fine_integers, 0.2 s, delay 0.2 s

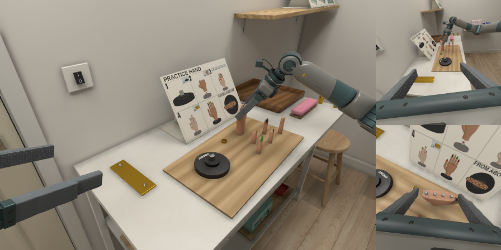R 690 -489 124, 54 19 -82, 34 -94 0, 116. L 609 210 311, 18 -92 -36, -98 -19 0, 128. Base. Camera 257 271 555, 61 -61 -51, -72 -70 -3
69036,-48904,12375,-28629,-5004,-8974,11609,60940,21028,31070,16422,-13478,11254,12800,0,0,0

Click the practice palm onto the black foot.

69059,-48913,12417,-28626,-5002,-8937,7774,60960,21000,31060,16411,-13467,11262,12800,9,-17,1
